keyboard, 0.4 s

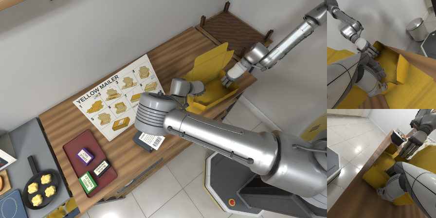R 366 890 589, -2 99 11, -84 4 -53, 5, tips 18 46 132, 25 68 134, 6 68 134, -12 67 131. L 142 846 490, -3 97 25, -94 5 -33, 16, tips 16 -34 134, 26 -66 136, 7 -66 135, -11 -66 131. Base. Camera 916, -4 90 43, 100 5 0

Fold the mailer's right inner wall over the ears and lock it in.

R> x5 thumb 0 -1 0 L> d8 r16 s21 k3 q13 l2 z16 thumb -1 5 0 index 0 -6 0 middle 0 -7 0 ring 0 -7 0
